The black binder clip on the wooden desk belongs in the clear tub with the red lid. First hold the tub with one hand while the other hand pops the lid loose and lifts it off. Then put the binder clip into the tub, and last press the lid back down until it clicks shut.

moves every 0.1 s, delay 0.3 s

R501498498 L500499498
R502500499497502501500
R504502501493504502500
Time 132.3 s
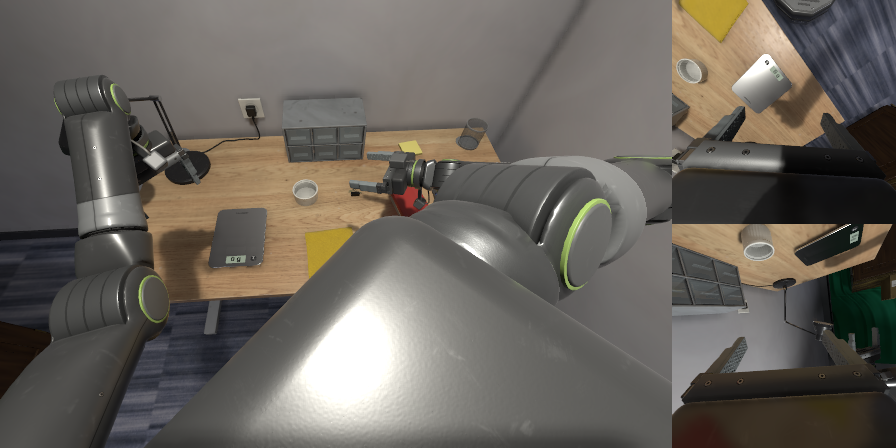C558 R517636378412529538458491410110e611581315 L416618340500600500434500425110e436586273

R507505503486508503500
R511509505478514505500
R515513507472518508500
R517514507470520509500
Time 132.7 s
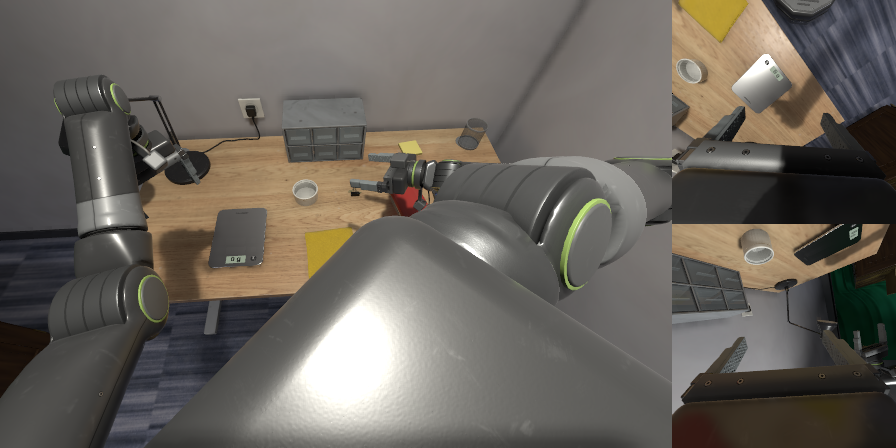C558 R519638379414532540452479415110e611581314 L416618340500600500434500425110e436586273

R517514507470521509500
R517514506471522510500
R518514505472523511500
R519513504473523511500
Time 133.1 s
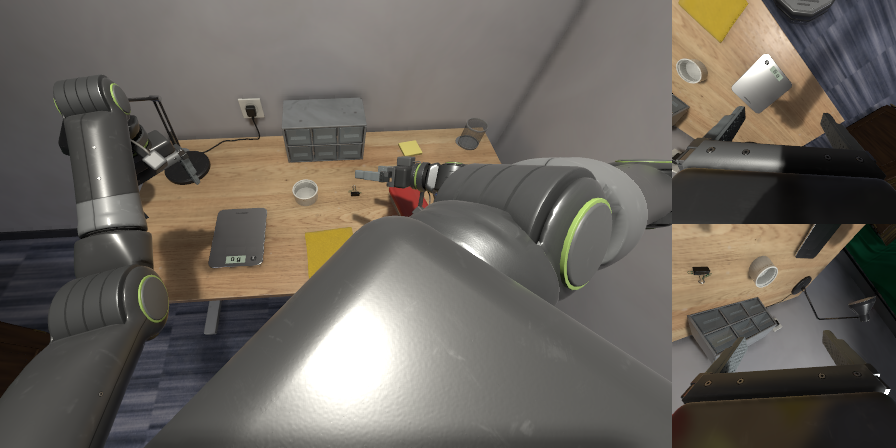C558 R526646384424542550436436457110e611581313 L416618340500600500434500425110e435586273

R515510502478519509500
R510505500486512506500 L501499498
R507502499492508504500
R506501499494507503500
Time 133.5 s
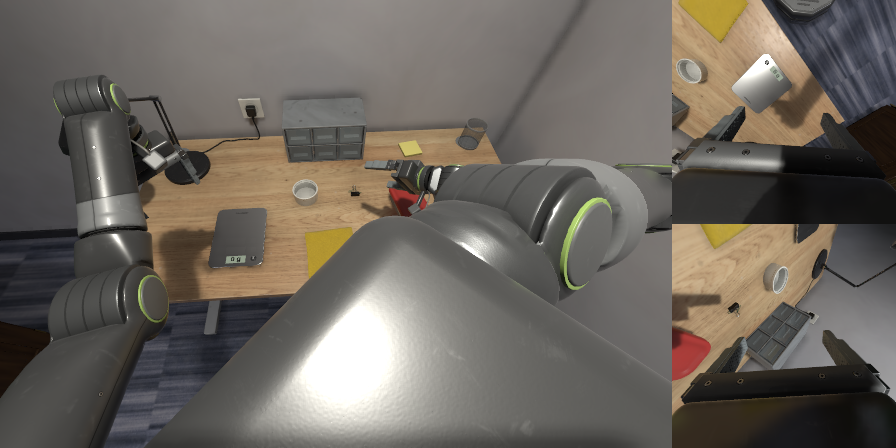C558 R533652386433551555441419503110e611582312 L416618340500600500434500425110e435586273

R506501499493507503500
R506500498493507503500
R506500498493507504500
R506500498494506504500
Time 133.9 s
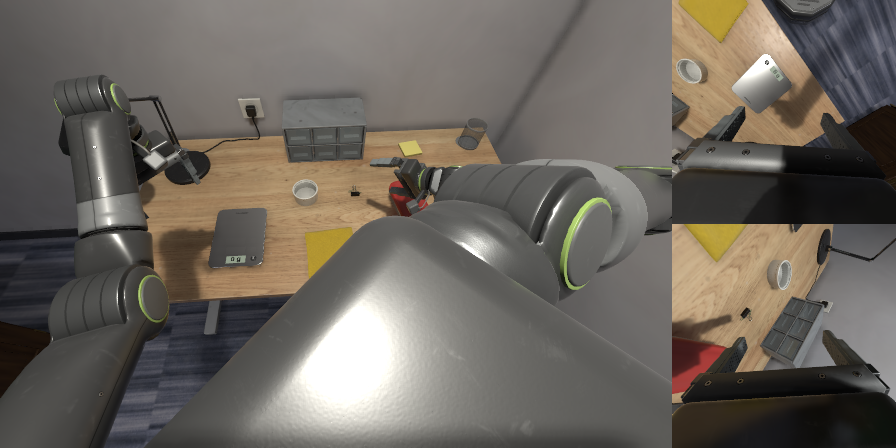C558 R536654387437554556447418519110e611583312 L416618340500600500434500425110e436586273

R505500498496505502500
R504500497496505502500
R503499497496504502500
R504499498496504502500
